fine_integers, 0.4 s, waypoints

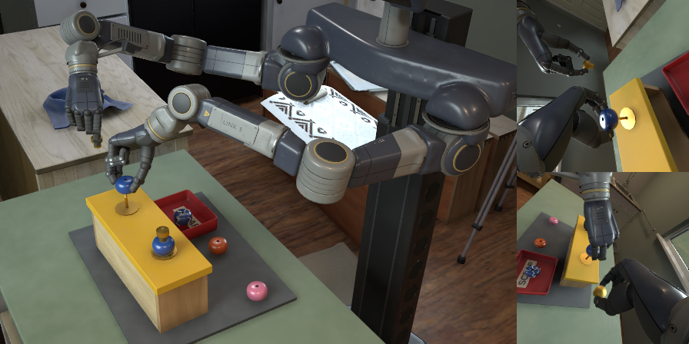R 556 -371 248, 0 0 -100, 49 87 0, 10, tips 14 30 125, 15 65 125, 7 45 63, -10 43 56, -22 42 51. L 574 -232 209, 46 11 -88, -23 97 0, 35, tips 15 -20 124, 24 -72 125, 6 -68 125, -10 -43 56, -22 -42 51. Base. Camera 1108 769 957, -56 -62 -54, -75 66 3
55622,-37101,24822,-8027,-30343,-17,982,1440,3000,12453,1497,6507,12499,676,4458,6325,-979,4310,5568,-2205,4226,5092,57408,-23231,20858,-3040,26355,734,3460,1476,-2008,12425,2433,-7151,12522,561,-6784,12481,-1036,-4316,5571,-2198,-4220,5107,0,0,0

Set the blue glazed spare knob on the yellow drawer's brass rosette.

55624,-37073,24849,-8028,-30346,-14,0,1548,4027,12171,1623,5524,12220,675,4464,6322,-987,4329,5539,-2143,4150,5164,57638,-23209,20584,-3046,26355,736,1983,1655,-3985,11948,2262,-5989,12233,593,-6052,12247,-1058,-4350,5546,-2137,-4141,5143,3,0,-1
